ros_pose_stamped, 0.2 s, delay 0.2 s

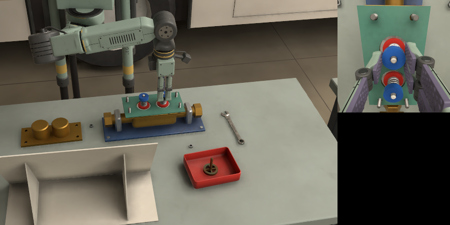R 548 277 140, 0 0 -100, 98 18 0, 30. Base. Camera 1814 242 1130, -76 3 -65, 2 100 3
pose: {position: {x: 0.5479, y: 0.2775, z: 0.1401}, orientation: {x: -0.641, y: -0.768, z: -0.001, w: 0.000}}
gripper: {position: 0.0301}
base: {forward: 0.0000, left: 0.0000, turn_left: 0.000}

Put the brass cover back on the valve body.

gripper: {position: 0.0440}
base: {forward: -0.0001, left: -0.0002, turn_left: 0.000}
